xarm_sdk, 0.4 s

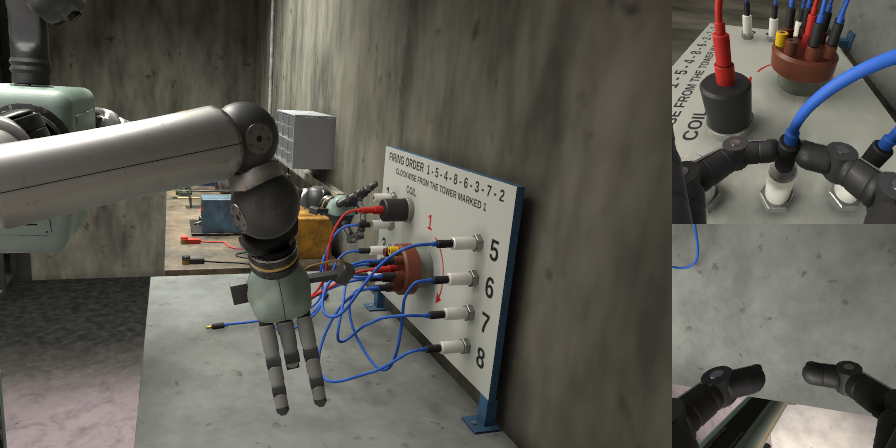R 440 -428 258, 21 34 -92, 1 -94 -35, 25, tips 0 -22 128, 23 103 129, 0 20 131, -23 101 130. L 758 217 267, 31 -94 -9, -5 8 -100, 9, tips 0 17 128, 23 -91 139, 0 -10 130, -23 -103 128. Base. Camera 297 -1124 602, 27 93 -23, 96 -26 6
right.set_servo_cartesian([439.5, -427.7, 257.6, -159.2, -11.5, -3.7])
right.set_gripper_position(167)
right.move_thumb(0.0, -22.2, 128.5)
right.move_index(23.0, 102.5, 129.0)
right.move_middle(0.0, 20.3, 130.9)
right.move_ring(-23.0, 101.4, 130.3)
left.set_servo_cartesian([757.9, 217.0, 266.6, -95.4, -1.2, -161.5])
left.set_gripper_position(59)
left.move_thumb(0.0, 16.5, 128.2)
left.move_index(23.0, -90.6, 138.9)
left.move_middle(0.0, -9.9, 130.2)
left.move_ring(-23.0, -103.3, 128.3)
base.move(0.0, 0.0, 0.0)

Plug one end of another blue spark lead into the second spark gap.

right.set_servo_cartesian([440.1, -427.5, 257.3, -159.2, -11.4, -3.7])
right.set_gripper_position(169)
right.move_thumb(0.0, -22.1, 128.5)
right.move_index(23.0, 103.4, 129.0)
right.move_middle(0.0, 21.4, 130.8)
right.move_ring(-23.0, 102.4, 129.5)
left.set_servo_cartesian([767.2, 216.3, 268.0, -95.4, -1.2, -161.3])
left.set_gripper_position(0)
left.move_thumb(0.0, 9.2, 124.2)
left.move_index(23.0, -94.0, 136.2)
left.move_middle(0.0, 3.9, 122.0)
left.move_ring(-23.0, -103.6, 128.0)
base.move(0.1, 0.0, 0.0)
